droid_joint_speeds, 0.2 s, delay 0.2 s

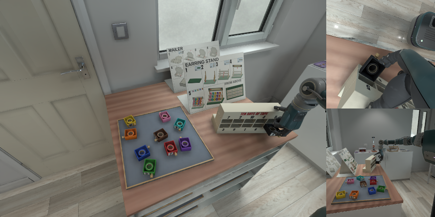R joints 107 103 -108 79 -93 81 -1, 342 -688 951, 64 -26 -72, -67 28 -69, 95, tips 15 -9 124, 24 102 126, 6 101 125, -10 40 66, -21 39 59. Torso joints 704. Base. Head -23 42. Camera 128 -39 1431, 68 -28 -67, -39 -92 0

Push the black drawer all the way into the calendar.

[-0.02, 0.20, -0.13, 0.21, -0.05, -0.47, 0.02, 0.07, 0.000, 0.005, 0.002, 0.000, 0.000, 0.000, 0.000, 0.000, 0.000, 0.000, 0.000, 0.000, 0.000, 0.000, 0.000, 0.000, 0.000, 0.000, 0.00, 0.00, 0.00]
